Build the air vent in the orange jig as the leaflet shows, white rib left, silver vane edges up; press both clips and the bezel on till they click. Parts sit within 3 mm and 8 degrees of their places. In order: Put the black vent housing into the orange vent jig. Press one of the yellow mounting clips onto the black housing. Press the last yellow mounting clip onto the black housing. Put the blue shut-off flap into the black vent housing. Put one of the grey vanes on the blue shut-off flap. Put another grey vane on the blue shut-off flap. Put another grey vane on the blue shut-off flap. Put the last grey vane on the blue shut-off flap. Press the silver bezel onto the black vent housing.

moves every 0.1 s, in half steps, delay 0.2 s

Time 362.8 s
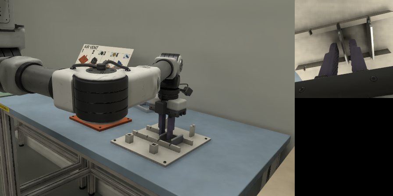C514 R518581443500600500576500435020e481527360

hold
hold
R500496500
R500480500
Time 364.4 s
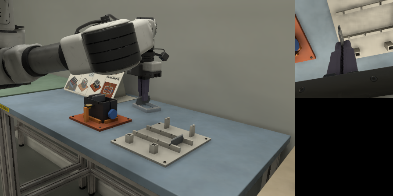C514 R496555460501600500576499435002e485506371

R417500567
R419500567
R419500567e520490584
R419502565e520506590
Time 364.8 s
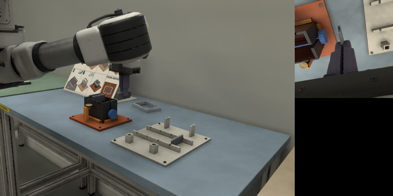C514 R479555474501600499576499435002e490502385

R426504560e515506587
R448516543
R473526523
R490520508
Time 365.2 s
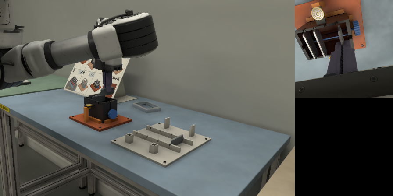C514 R463556487501600499576499435002e494501403

hold
hold
hold
R500510500
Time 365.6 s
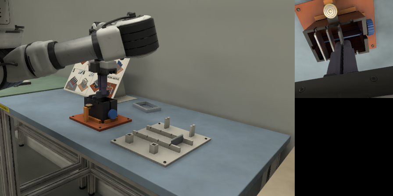C514 R459559490501600500576499435002e494502407

R498520500
R498522500500500502500
R500518500
R502516500
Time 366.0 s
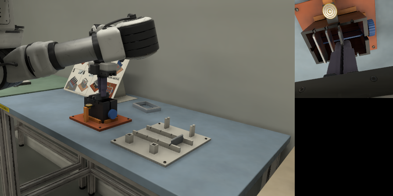C514 R459562490501600499576499435002e495503407

R500514500
R500508500
hold
hold
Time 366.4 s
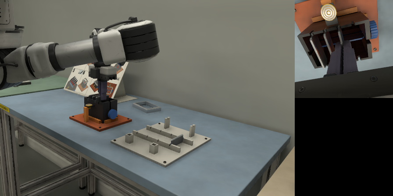C514 R459565490500600499576500435002e495505407

R500502500500500500511
hold
hold
hold
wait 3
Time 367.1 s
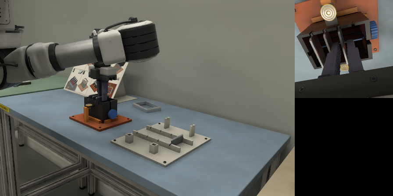C514 R459565490500600500576500435013e495505407

hold
R500478500
R502456498
R513436488
R530436475
R554460456
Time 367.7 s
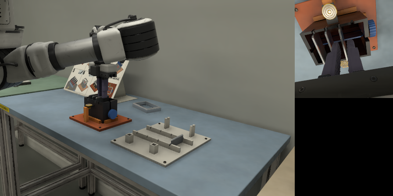C514 R459561490500600499576500435013e495503407

R573494441500500500507
R581512433
R583516431
R583514431e483530425
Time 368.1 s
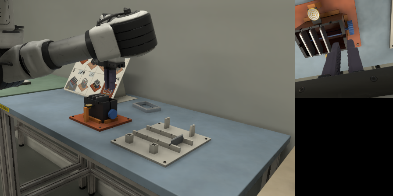C514 R469553482500600500576500435013e493501395

R581514433e480530427
R581514433e477526432
R581514431e476522440
R583514433
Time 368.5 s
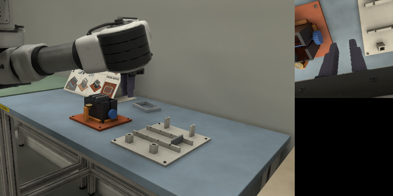C514 R486556468500600500576500435020e489508378

R583514433
R581514433
R581514433
R581518433
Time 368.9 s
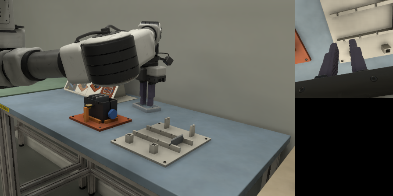C514 R504559454499600500576501435020e484512366

R576526436
R559540451
R541552468
R522556484
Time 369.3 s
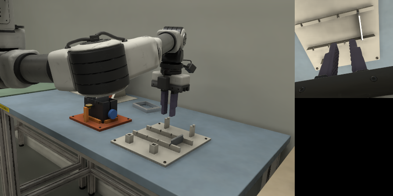C514 R520563440499600500576501435020e480515360

R509548494
R502526498
hold
R498500500
